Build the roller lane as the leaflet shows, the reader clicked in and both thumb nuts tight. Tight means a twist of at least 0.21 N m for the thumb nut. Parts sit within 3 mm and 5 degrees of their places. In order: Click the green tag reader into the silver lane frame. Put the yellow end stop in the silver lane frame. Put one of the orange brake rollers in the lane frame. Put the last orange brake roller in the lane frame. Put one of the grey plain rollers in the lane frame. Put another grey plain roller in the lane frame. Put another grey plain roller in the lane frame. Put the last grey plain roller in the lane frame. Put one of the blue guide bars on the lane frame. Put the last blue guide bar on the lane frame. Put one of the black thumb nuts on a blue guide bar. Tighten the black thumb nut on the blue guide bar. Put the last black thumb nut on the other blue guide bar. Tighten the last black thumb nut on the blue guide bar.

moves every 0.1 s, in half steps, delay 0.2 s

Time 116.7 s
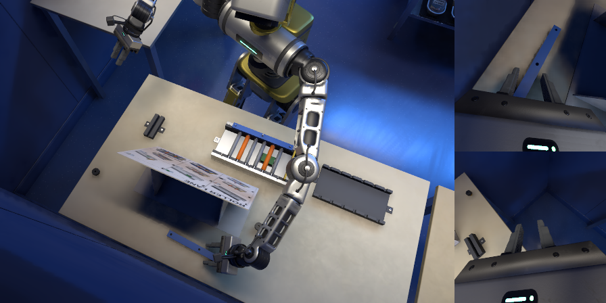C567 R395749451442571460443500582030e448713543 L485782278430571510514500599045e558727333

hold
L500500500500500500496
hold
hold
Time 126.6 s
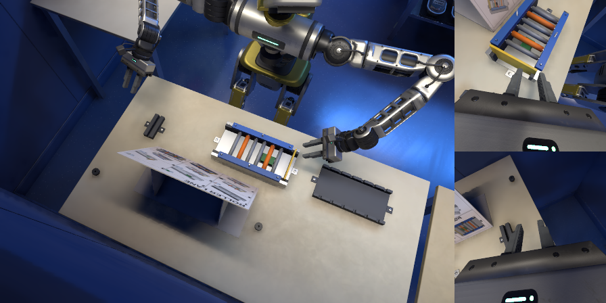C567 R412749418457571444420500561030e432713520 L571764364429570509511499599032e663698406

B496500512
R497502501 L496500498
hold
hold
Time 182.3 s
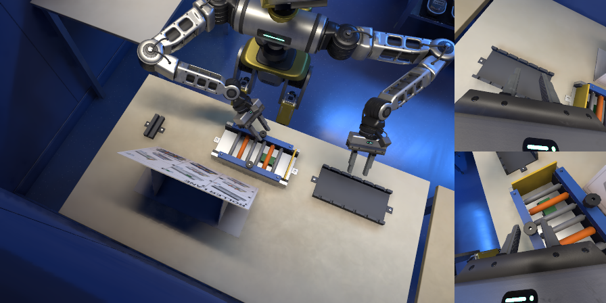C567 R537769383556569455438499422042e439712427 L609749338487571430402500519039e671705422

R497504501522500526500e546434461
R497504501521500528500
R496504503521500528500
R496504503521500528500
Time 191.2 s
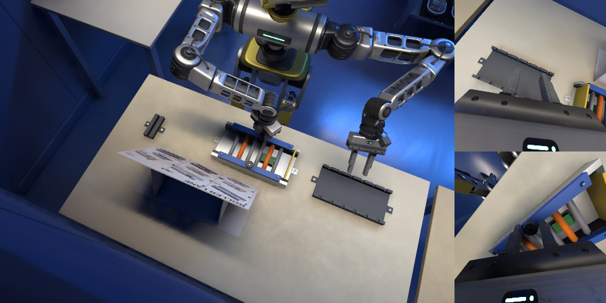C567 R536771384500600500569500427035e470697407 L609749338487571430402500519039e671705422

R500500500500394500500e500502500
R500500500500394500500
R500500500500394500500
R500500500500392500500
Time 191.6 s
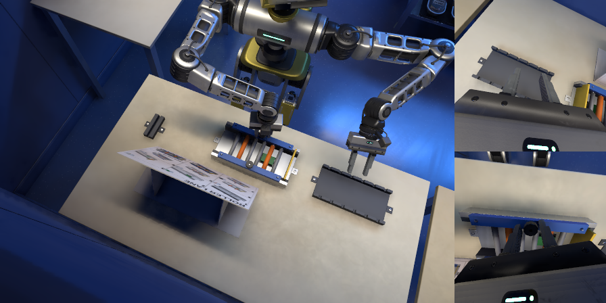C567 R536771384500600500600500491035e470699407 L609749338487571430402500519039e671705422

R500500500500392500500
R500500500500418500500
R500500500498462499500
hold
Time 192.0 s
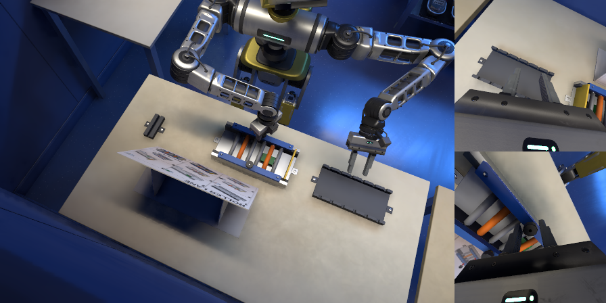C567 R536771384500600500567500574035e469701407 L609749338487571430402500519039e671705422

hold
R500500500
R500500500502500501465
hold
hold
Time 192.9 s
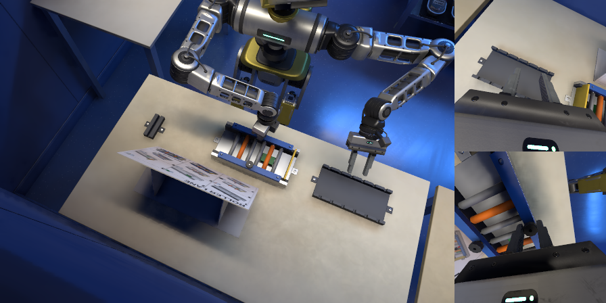C567 R536771384500600500554500584027e469701407 L609749338487571430402500519039e671705422

R500500500500606500500
R500500500500606500500
R498500499500606500500
R498500499500608500500
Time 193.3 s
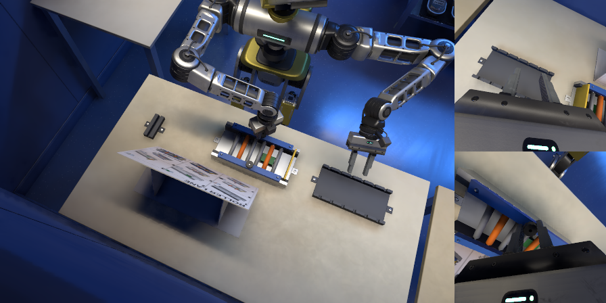C567 R536771384500600500594500535027e470699407 L609749338487571430402500519039e671705422

R498500499500608500500
R498500499500606500500
R498500499500606500500e502486501
R496500500500608500500
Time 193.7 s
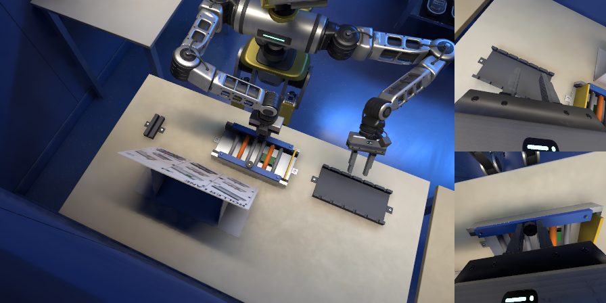C567 R536771384500600500589500455027e470698407 L609749338487571430402500519039e671705422

R496500500500608500500
R496500500500608500500
R496500500500608500500
R497500501500606500500e504484502
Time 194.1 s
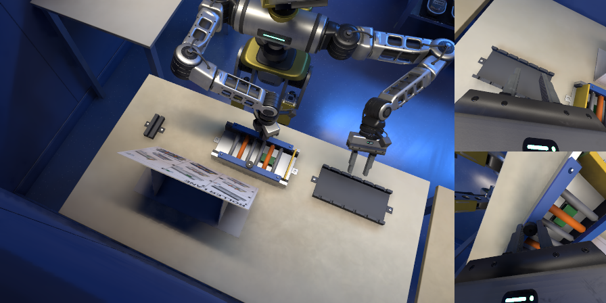C567 R536771384500600500528500404027e471696407 L609749337487571430402500519039e671705422

R496500503500606500500
R496500503500608500500
R496500503502608501500
R496500503503606499500e505482503
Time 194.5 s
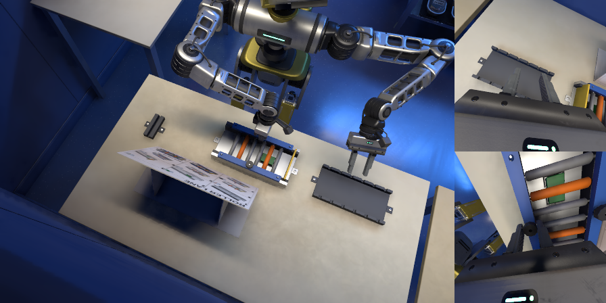C567 R536772383500600500458500409027e472693408 L609749337487571431402500519039e671705422

R496500503501606498500
R498500504500606500500
R498500504502608501500
R498500504503608499500
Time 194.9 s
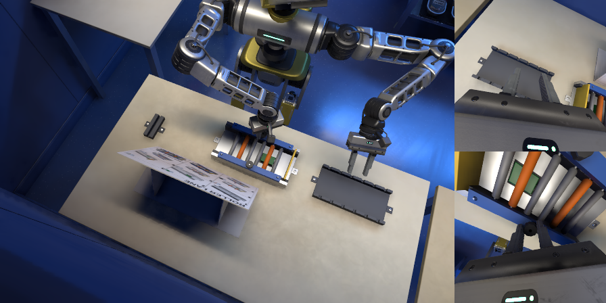C567 R536772383500600499402500479026e473690408 L609749337487571431402500519039e671705422

R498500504501606498500
R500500504500606500500
R500500504500608500500
R501500503501606498500
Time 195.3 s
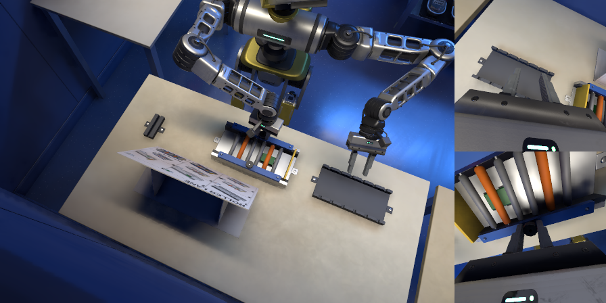C567 R536772383500600500418500557026e475686409 L609749337487571430402500519039e671705422

R501500503501606498500e518474505
R501500503500582500515
R501500503500540500508
hold
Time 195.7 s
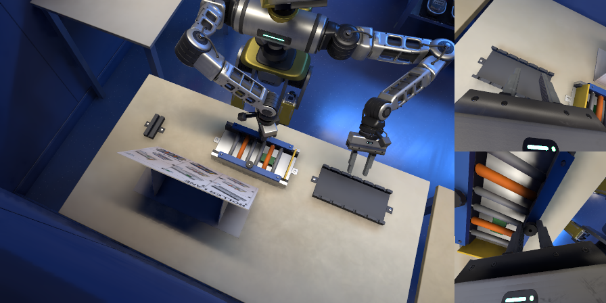C567 R535772384500600500485500599026e478681409 L609749337487571430402500519039e671705422

hold
R499500497500474500500
R501500498500430500500
R500500500500402500500
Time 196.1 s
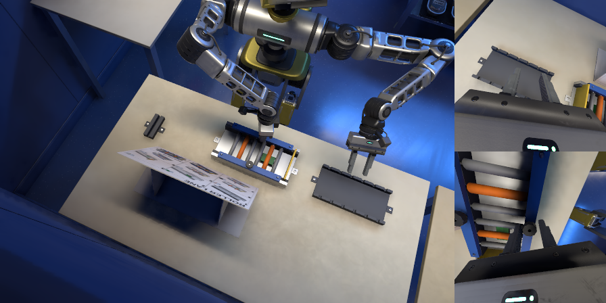C567 R536772384500600500503500600034e479680410 L609749338487571430402500519039e671705422

R500500500500394500500
R500500500500394500500
R500500500500394500500
R500500500499394502500
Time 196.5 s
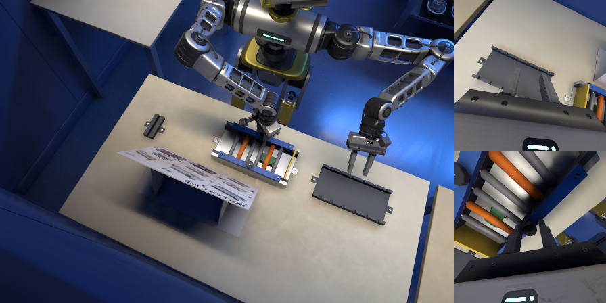C567 R536772384500600500441500581034e476684409 L609749338487571430402500519039e671705422

R500500500500394500500
R500500500500392500500
R498500499500392500500
R500500500498394499500
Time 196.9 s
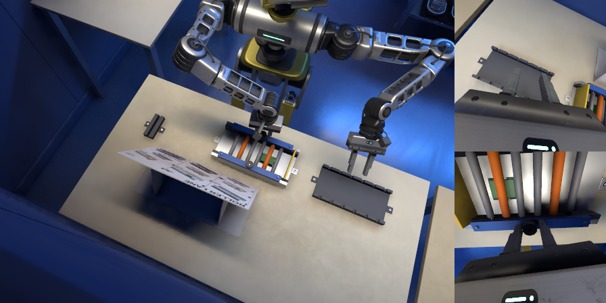C567 R536772384500600500401500513034e474689408 L609749338487571430402500519039e671705422

R500500500500394500500
R500500500500394500500e498506499
R500500500500394500500
R500500500500394500500
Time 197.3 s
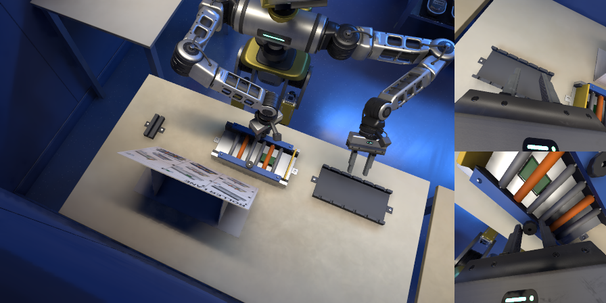C567 R536772384500600500423500436034e472693408 L609749338487571430402500519039e671705422

R500500500500392500500
R500500500500392500500
R500500500500394500500
R500500500500394500500
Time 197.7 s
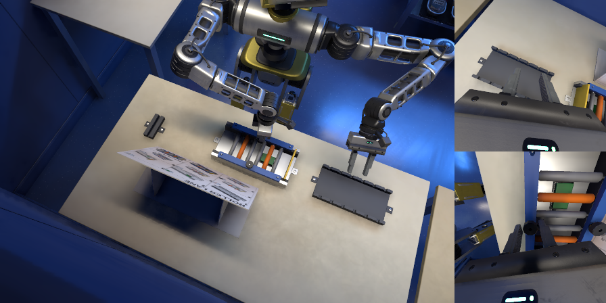C567 R536772384500600500484500401034e471695408 L609749338487571430402500519039e671705422

R500500500500394500500
R500500500500394500500e497502501
R500500500500392500500
R500500500500392500500
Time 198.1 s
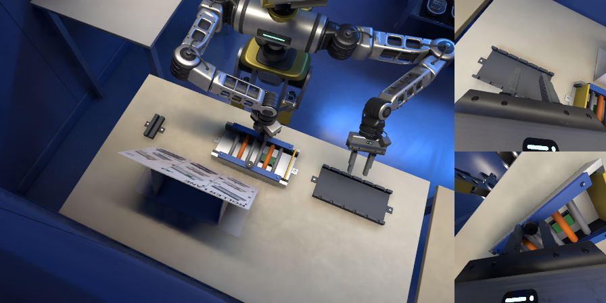C567 R536771384500600500569500427034e470698407 L609749338487571430402500519039e671705422

R500500500500394500500
R500500500498394499500
R500500500500394500500
R500500500499394502500
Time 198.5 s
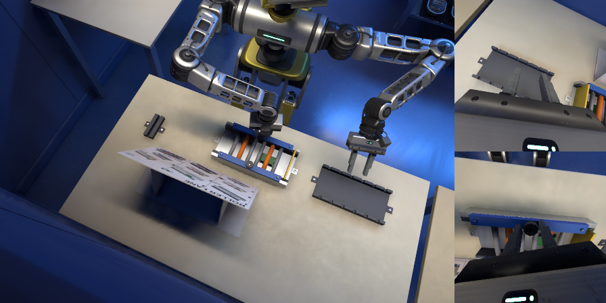C567 R536771384500600500600500501034e470699407 L609749338487571430402500519039e671705422

R500500500500392500500
R500500500500416500500e500498500
R500500500500462500500
hold
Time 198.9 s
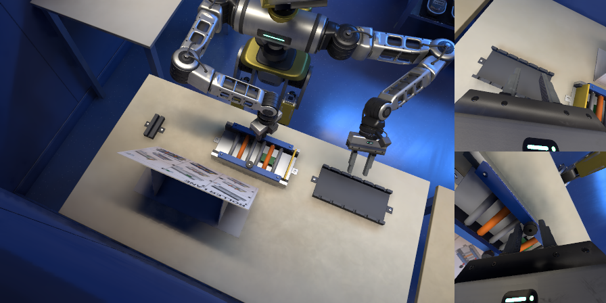C567 R536771384500600500567500574034e469701407 L609749338487571430402500519039e671705422

R500500500500500500500
hold
R500500500500500500466
hold
hold
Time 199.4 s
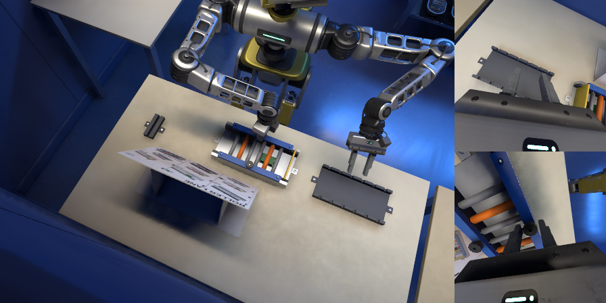C567 R536771384500600500554500584034e469700407 L609749338487571430402500519039e671705422

hold
R500500500500524500500
R500500500500568500500
R500500500500598500500
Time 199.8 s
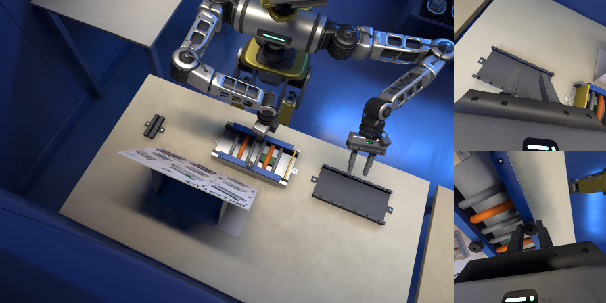C567 R536771384500600500556500583027e469700407 L609749338487571430402500519039e671705422

R500500500500606500500
R500500500500606500500
R498500499500608500500
R498500499500608500500e504488500
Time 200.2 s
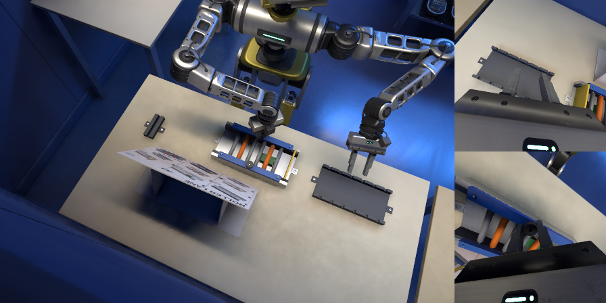C567 R536771384500600500597500525027e469700407 L609749338487571430402500519039e671705422

R498500499500606500500
R498500499500606500500
R498500499500608500500
R497500501501608498500
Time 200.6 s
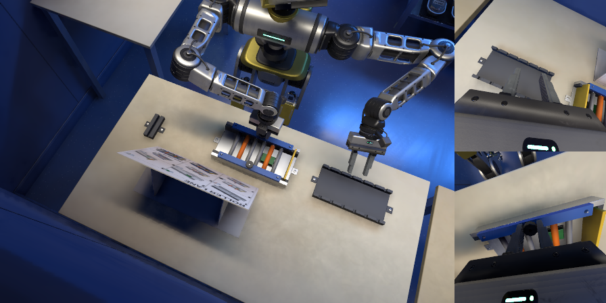C567 R536771384500600500585500447027e470698407 L609749338487571430402500519039e671705422

R496500500501608498500e501484503
R496500500500608500500
R496500500500606500500
R497500501502606501500
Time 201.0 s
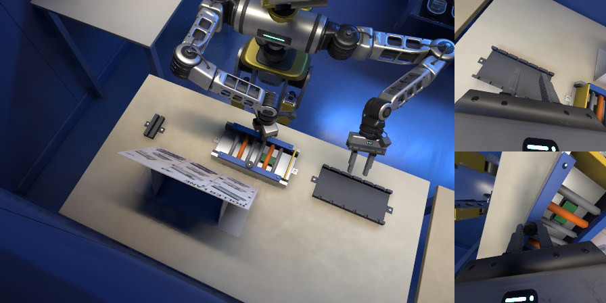C567 R536771384501600500528500404027e471696408 L609749337487571431402500519039e671705422

R496500503502608501500
R496500503502608501500
R496500503502606501500
R496500503502606501500
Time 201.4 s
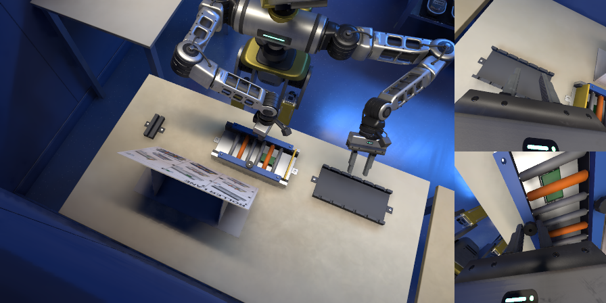C567 R536772383500600499440500420027e472693408 L609749337487571430402500519039e671705422

R496500503503608499500
R498500504503608499500e508480502
R498500504503606499500
R498500504501606498500
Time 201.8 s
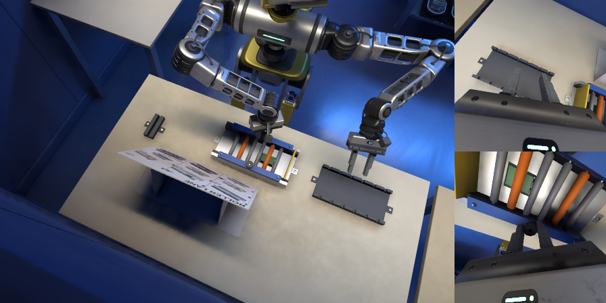C567 R536772383500600499402500479027e473691408 L609749337487571430402500519039e671705422

R498500504501608498500
R500500504501608498500
R501500503501606498500
R501500503501606498500
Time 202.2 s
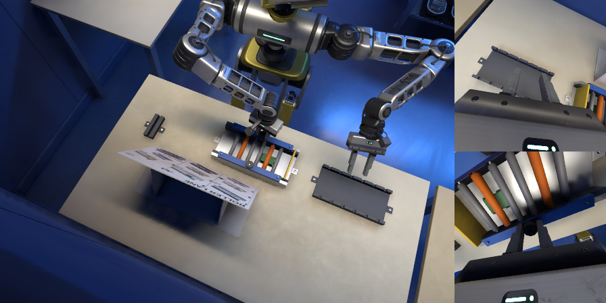C567 R536772383500600500418500557027e475687408 L609749337487571430402500519039e671705422

R501500503500606500500
R501500503500582500514
R501500503501540498508
R500500500
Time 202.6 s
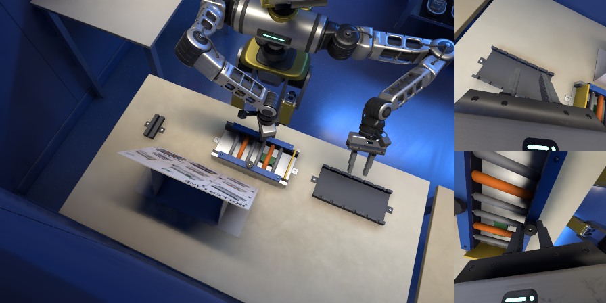C567 R536772384500600500493500600029e477682409 L609749337487571430402500519039e671705422

hold
R498500499499474502500
R500500500499432502500
R500500500500402500500
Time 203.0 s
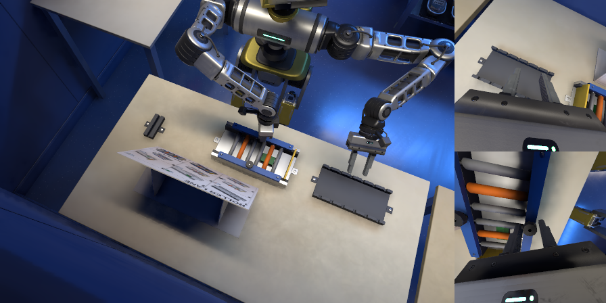C567 R536772384501600500503500600035e477682409 L609749338487571430402500519039e671705422

R500500500500394500500
R500500500500394500500
R500500500500394500500
R500500500500394500500e494512499
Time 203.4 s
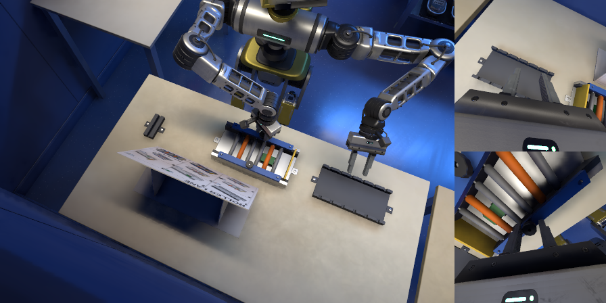C567 R536772384500600500434500575035e475686409 L609749338487571430402500519039e671705422

R500500500500392500500
R500500500500392500500
R500500500498394499500
R501500498498394499500
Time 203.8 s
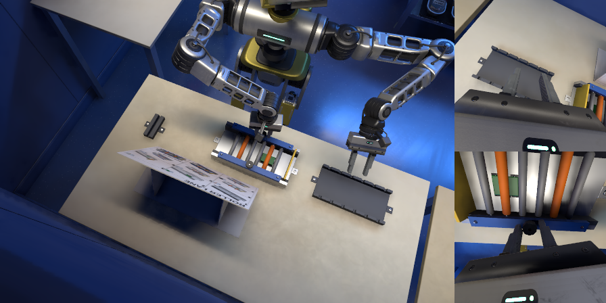C567 R536772384500600501400500502035e473689408 L609749338487571430402500519039e671705422

R500500500499394502500
R500500500499394502500
R500500500500392500500
R500500500500392500500e496506500
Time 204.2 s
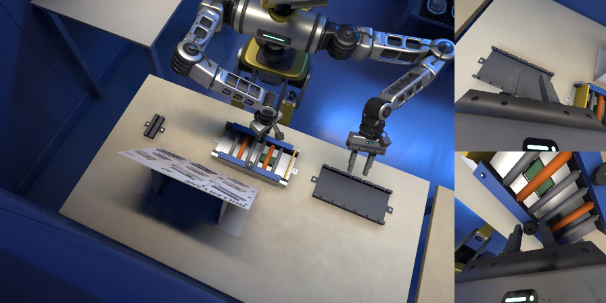C567 R536772384500600500430500429035e472693408 L609749338487571430402500519039e671705422

R500500500500394500500
R500500500500394500500
R500500500500394500500
R500500500500394500500
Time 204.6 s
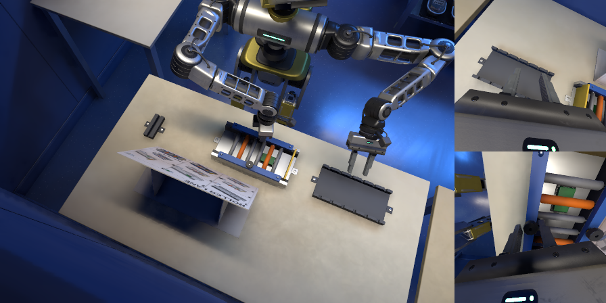C567 R536772384500600500494500400035e471695408 L609749338487571430402500519039e671705422

R500500500500392500500
R500500500500392500500
R500500500500394500500e500502500
R500500500500394500500
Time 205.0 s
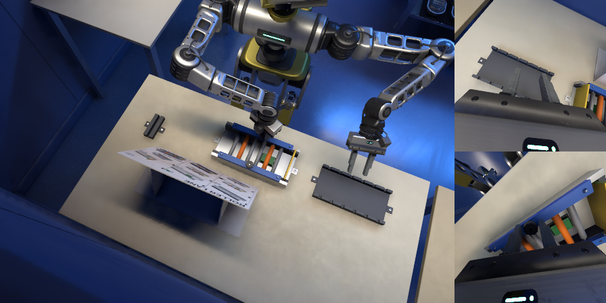C567 R536772384500600500569500428035e470698407 L609749338487571430402500519039e671705422

R500500500499394502500
R500500500499394502500
R500500500500392500500
R500500500500392500500
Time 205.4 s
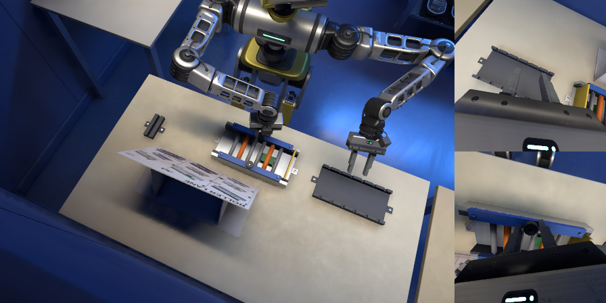C567 R536772384500600500599500511035e470699407 L609749338487571430402500519039e671705422

R500500500500394500500
R500500500500418500500
R500500500500462500500
hold
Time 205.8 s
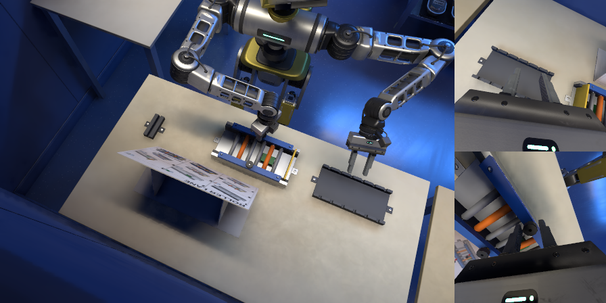C567 R536771384500600500562500579035e469701407 L609749338487571430402500519039e671705422

R500500500500500500500
hold
R500500500500500500465
hold
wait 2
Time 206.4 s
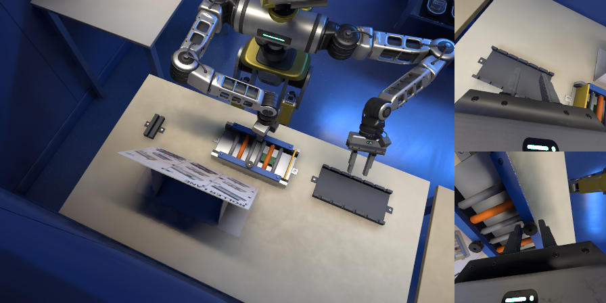C567 R536771384500600500554500584035e469701407 L609749338487571430402500519039e671705422

R500500500500524500500
R500500500500568500500e502488501
R500500500500598500500
R500500500500606500500
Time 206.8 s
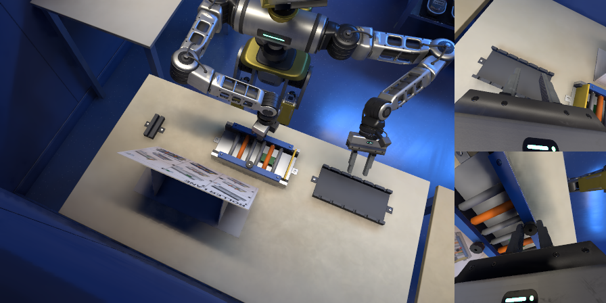C567 R536771384500600500556500583027e469701407 L609749338487571430402500519039e671705422

R500500500500606500500
R498500499500606500500
R498500499500608500500
R498500499501608498500
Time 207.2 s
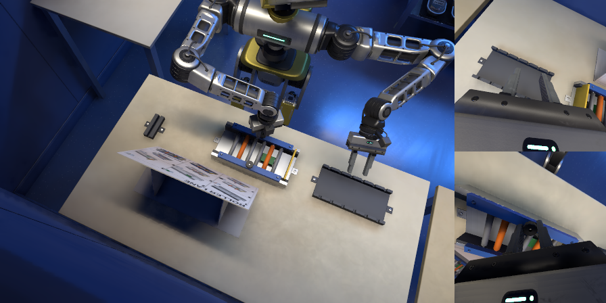C567 R536772384500600500599500515027e470699407 L609749338487571430402500519039e671705422

R498500499501606498500
R498500499500606500500e502486501
R497500501500608500500
R497500501500608500500
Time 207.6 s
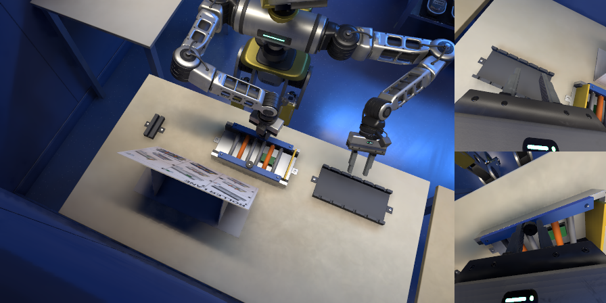C567 R536772384500600500578500438027e470698407 L609749337487571430402500519039e671705422

R496500500500606500500
R497500501500606500500
R497500501500608500500e504484502
R496500503500608500500
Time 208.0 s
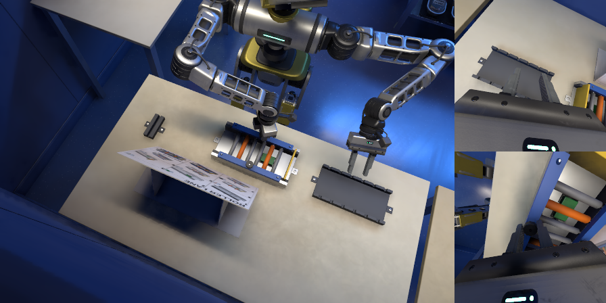C567 R536772384500600500518500402027e471696407 L609749337487571430402500519039e671705422

R496500503500606500500
R496500503500606500500
R496500503502608501500
R496500503503608499500
